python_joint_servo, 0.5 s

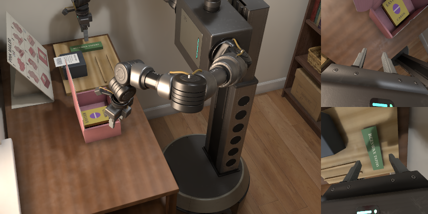R joints 114 62 -127 91 -73 10 -61, 490 -529 896, 2 0 -100, -3 -100 0, 80. L joints 116 40 -113 112 -61 16 -70, 517 218 983, 8 -25 -96, -82 -57 8, 44. Torso joints 685. Base. Camera 750 1309 2096, -26 -68 -69, -94 34 2
right.servo_j([1.995, 1.078, -2.220, 1.594, -1.280, 0.182, -1.064])
right.gripper.move(0.080)
left.servo_j([2.021, 0.697, -1.966, 1.948, -1.073, 0.281, -1.228])
left.gripper.move(0.044)
torso.move(0.685)
base.move(0.000, 0.000, 0.000)

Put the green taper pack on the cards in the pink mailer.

right.servo_j([1.803, 1.058, -2.217, 1.543, -1.116, 0.118, -1.067])
